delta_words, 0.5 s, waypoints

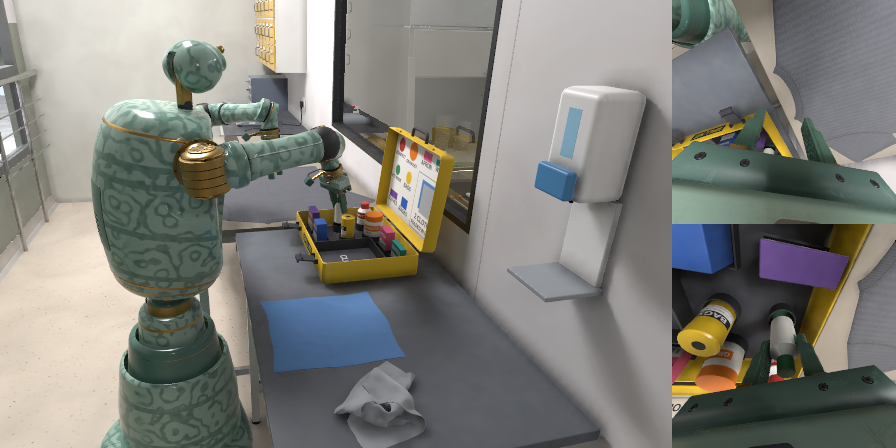R 30 570 1534, 21 96 16, -60 0 80, 35. L -195 484 1621, 13 99 -5, 35 1 94, 51. Base. Camera 663, 1 38 93, 100 -3 0

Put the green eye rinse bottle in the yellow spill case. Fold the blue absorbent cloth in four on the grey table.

R down 4 tipaway 0 close 5 L right 0
